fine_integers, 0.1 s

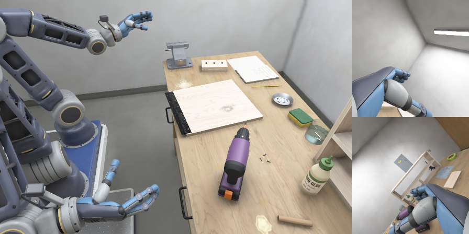R 493 -326 368, 65 75 11, 75 -64 -17, 81, tips 13 -10 103, 18 89 104, 3 90 105, -11 90 102. L 560 302 456, 97 -23 4, -22 -96 -19, 81, tips 13 10 103, 18 -89 104, 3 -89 105, -11 -90 102. Camera 559 -586 759, 7 73 -68, 99 -14 -4
49318,-32570,36794,-16187,-5763,-16718,8060,1251,-1033,10330,1776,8897,10428,329,8961,10529,-1056,8988,10219,56014,30246,45607,21085,-4561,22387,8060,1259,1026,10333,1775,-8897,10428,335,-8946,10526,-1057,-9014,10208

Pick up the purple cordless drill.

49319,-32596,36785,-16187,-5758,-16719,8060,1251,-1032,10330,1776,8896,10428,329,8961,10529,-1056,8988,10219,58040,28993,44419,20936,-4915,21939,8060,1259,1026,10333,1775,-8897,10428,334,-8946,10527,-1057,-9015,10208
